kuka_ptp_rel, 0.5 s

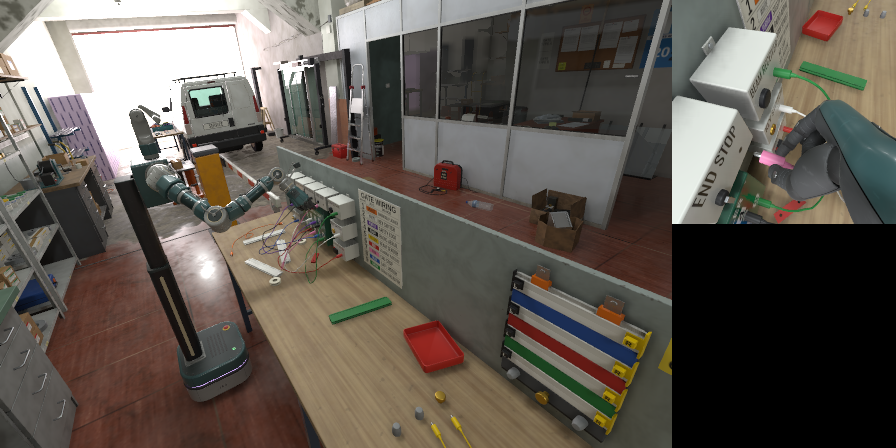R joints 40 49 -16 84 23 -86 107, 648 -477 1171, 58 17 -79, 0 -98 -21, 2, tips 16 35 124, 16 60 124, 7 45 62, -10 43 56, -22 42 51. Torso joints 885. Base. Camera 87 -1814 1763, 40 80 -44, 86 -49 -11

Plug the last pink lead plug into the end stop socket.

PTP_REL {A1 -0.18, A2 0.05, A3 0.08, A4 0.27, A5 0.02, A6 -0.12, A7 0.10}
GRIP(0.0)
